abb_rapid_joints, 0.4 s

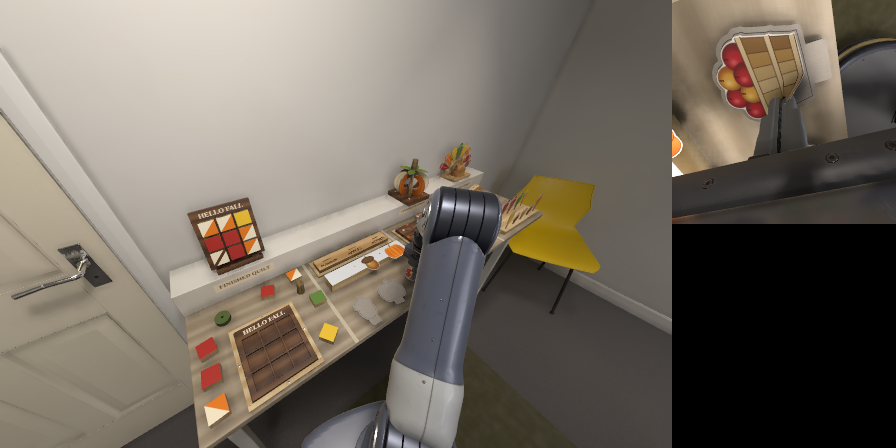R joints 35 44 77 -2 58 38, 470 -291 34, -2 -2 -100, -95 -31 2, 1. Torso joints 419. Base. Camera 25 129 664, 78 -21 -59, -26 -96 0
MoveAbsJ [34.8,44.3,77.4,-1.7,58.4,37.8], vmax, fine, tool0;
g_MoveTo 0.8;
Set_torso [419.3];
Set_base [0.0,0.0,0.0];

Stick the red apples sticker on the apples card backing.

MoveAbsJ [34.6,44.5,77.3,-2.1,58.4,38.2], vmax, fine, tool0;
g_MoveTo 13.1;
Set_base [-0.1,-0.1,0.0];
